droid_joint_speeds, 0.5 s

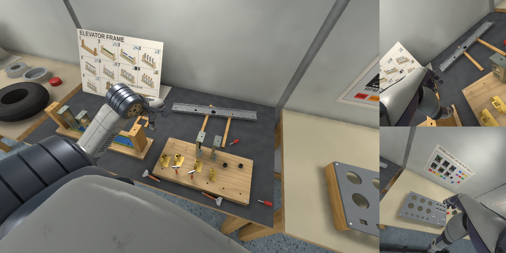R joints 117 89 -67 107 -86 103 -161, 392 -470 557, 0 0 -100, 100 0 0, 96, tips 15 -12 123, 21 106 124, 4 106 125, -13 107 122, -28 104 102. L joints -14 35 20 140 28 -94 26, 387 372 207, 0 1 -100, -96 -27 -1, 39, tips 14 -10 124, 15 -84 126, 6 -44 74, -10 -40 66, -22 -39 59. Torso joints 855. Base. Camera 112 42 699, 51 34 -79, 56 -83 0

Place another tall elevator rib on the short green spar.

[0.00, 0.00, 0.00, 0.00, 0.00, 0.00, 0.00, 0.00, 0.000, 0.000, 0.000, 0.000, 0.000, 0.000, 0.000, 0.000, 0.000, 0.000, 0.000, 0.000, 0.000, 0.000, 0.000, 0.58, -0.24, -0.99, -0.08, -0.64, -0.31, 0.36, 0.59, 0.000, 0.000, 0.000, 0.000, 0.000, 0.000, 0.000, 0.000, 0.000, 0.000, 0.000, 0.000, 0.000, 0.000, 0.000, 0.000, 0.000, 0.000, 0.000]
